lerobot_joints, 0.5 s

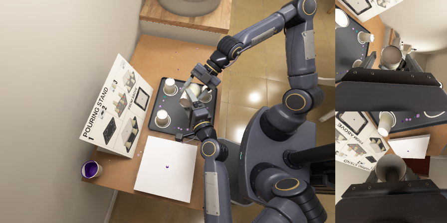R joints 41 42 75 106 137 -35 137, 503 -34 270, 35 68 -65, -93 19 -30, 63. L joints 48 63 86 122 55 -26 140, 501 2 286, 61 -75 -25, 13 -22 97, 84. Torso joints 514. Base. Camera 471 313 838, 14 -39 -91, -93 -37 2
{"right_j1.pos": 41.4, "right_j2.pos": 42.0, "right_j3.pos": 74.9, "right_j4.pos": 105.8, "right_j5.pos": 137.3, "right_j6.pos": -35.5, "right_j7.pos": 137.3, "right_grip.pos": 57, "left_j1.pos": 47.9, "left_j2.pos": 62.8, "left_j3.pos": 86.0, "left_j4.pos": 122.3, "left_j5.pos": 54.7, "left_j6.pos": -25.7, "left_j7.pos": 140.1, "left_grip.pos": 76, "t1.pos": 514.0, "forward.pos": 0.0, "left.pos": 0.0, "turn_left.pos": 0.0}

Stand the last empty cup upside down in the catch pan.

{"right_j1.pos": 41.4, "right_j2.pos": 42.0, "right_j3.pos": 75.1, "right_j4.pos": 105.8, "right_j5.pos": 137.5, "right_j6.pos": -35.6, "right_j7.pos": 137.3, "right_grip.pos": 55, "left_j1.pos": 44.9, "left_j2.pos": 64.9, "left_j3.pos": 84.8, "left_j4.pos": 120.6, "left_j5.pos": 52.5, "left_j6.pos": -27.3, "left_j7.pos": 140.5, "left_grip.pos": 76, "t1.pos": 514.1, "forward.pos": 0.1, "left.pos": -0.2, "turn_left.pos": 0.0}
